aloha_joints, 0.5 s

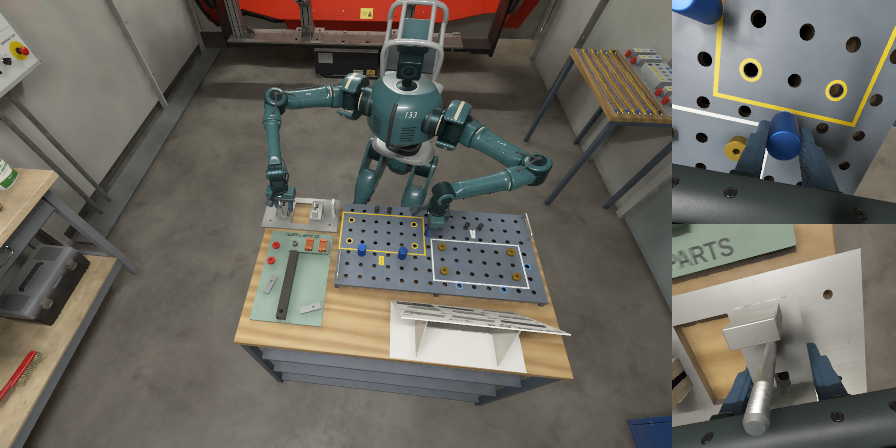R joints 104 46 -122 86 -78 68 13, 517 -294 854, 1 0 -100, 38 -93 0, 45. L joints 104 67 -108 122 -89 82 -14, 377 279 902, 0 0 -100, -93 -38 0, 31. Torso joints 348. Base. Camera 1129 314 1915, -49 -29 -82, -48 88 -3
[1.809, 1.173, -1.892, 2.131, -1.549, 1.439, -0.240, 0.28, 1.813, 0.803, -2.137, 1.502, -1.366, 1.190, 0.226, 0.41, 0.348, 0.000, 0.000, 0.000]

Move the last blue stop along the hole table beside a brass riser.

[1.788, 1.174, -1.900, 2.130, -1.571, 1.418, -0.239, 0.00, 1.816, 0.799, -2.137, 1.501, -1.363, 1.201, 0.227, 0.32, 0.348, 0.000, 0.000, 0.000]
